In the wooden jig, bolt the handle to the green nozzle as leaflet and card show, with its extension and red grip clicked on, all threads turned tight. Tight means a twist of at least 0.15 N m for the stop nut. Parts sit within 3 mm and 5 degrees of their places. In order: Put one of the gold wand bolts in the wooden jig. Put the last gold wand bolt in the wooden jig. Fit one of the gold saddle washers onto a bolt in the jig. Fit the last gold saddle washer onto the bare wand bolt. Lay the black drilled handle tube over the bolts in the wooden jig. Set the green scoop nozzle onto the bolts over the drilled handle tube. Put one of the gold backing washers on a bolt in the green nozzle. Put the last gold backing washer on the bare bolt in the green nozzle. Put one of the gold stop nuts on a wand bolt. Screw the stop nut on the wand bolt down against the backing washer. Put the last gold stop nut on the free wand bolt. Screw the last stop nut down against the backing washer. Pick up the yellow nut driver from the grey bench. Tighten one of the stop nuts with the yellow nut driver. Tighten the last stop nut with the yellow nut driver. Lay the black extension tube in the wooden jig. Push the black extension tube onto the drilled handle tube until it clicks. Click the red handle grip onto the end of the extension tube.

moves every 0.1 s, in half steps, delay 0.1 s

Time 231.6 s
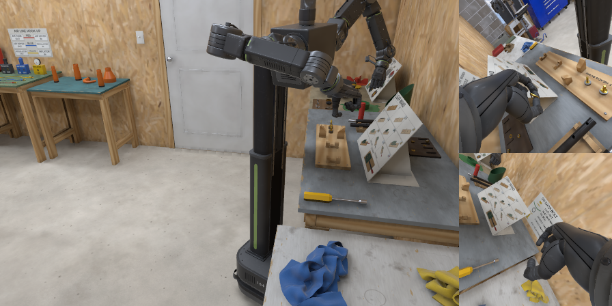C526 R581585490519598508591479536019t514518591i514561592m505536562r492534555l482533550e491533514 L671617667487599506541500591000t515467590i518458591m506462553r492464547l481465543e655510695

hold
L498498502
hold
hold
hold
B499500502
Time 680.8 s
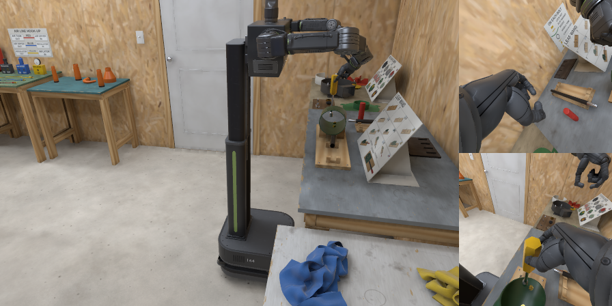C526 R630605681449585512523500597011t514525604i512560604m505538553r491536547l482535543e608546595 L664585734515598485429521568008t515475590i515446592m505464562r492466555l482467550e578550795

R490410494520496493500
R475430455532492489500
R464458415540490487500i510454473
R459476393544490487500
R457488383544492487500
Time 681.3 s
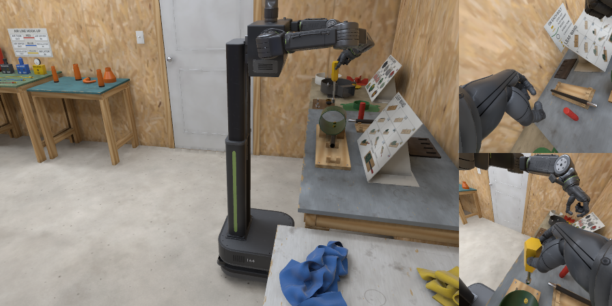C526 R627588678454585523519484597011t511526604i512561604m505538553r491536547l482535543e603542585 L664585734515598485429521568008t515475590i515446592m505464562r492466555l482467550e578550795

R455492381542494485500
R453496379539500481500
R451496377539504479500
R449498375539508479500
R446500371539510479500
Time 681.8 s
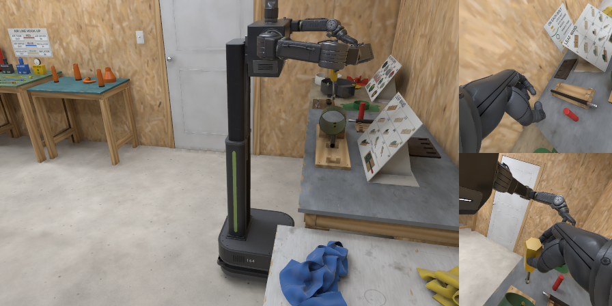C526 R619586654464580548513453587011t511526604i512561604m505538553r491536547l482535543e584555559 L664585734515598485429521568008t515475590i515446592m505464562r492466555l482467550e578550795

R444506369533516475500
R444510369527522473500
R442514372523526471500
R443518376519528471500t507535480
R443524380513528472500
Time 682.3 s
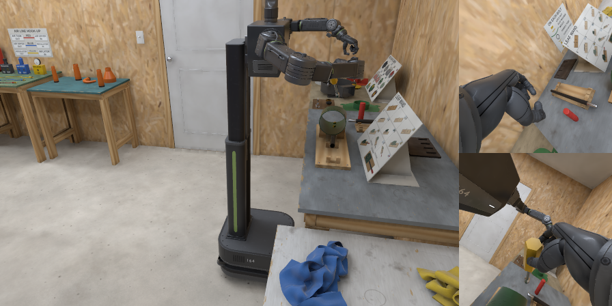C526 R608586627487571569512432572011t511526604i512561604m505538553r491536547l482535543e551562543 L663585733515598485429521568008t515475590i515446592m505464562r492466555l482467550e578550795

R445530381507530470500
R445538385501532470500
R445544391497534470500
R447550397493534472500
R447556401489534472500
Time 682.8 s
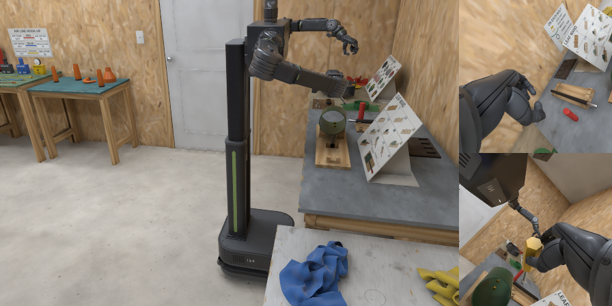C526 R598593602520566572512425565011t514525604i512560604m505538553r491536547l482535543e522555542 L663585733515598485429521568008t515475590i515446592m505464562r492466555l482467550e578550795

R451558405483534472500
R453558409479532475500
R456560411475530477500t503536480e450482517
R458560413473530477500e460488515
R462560417469528479500
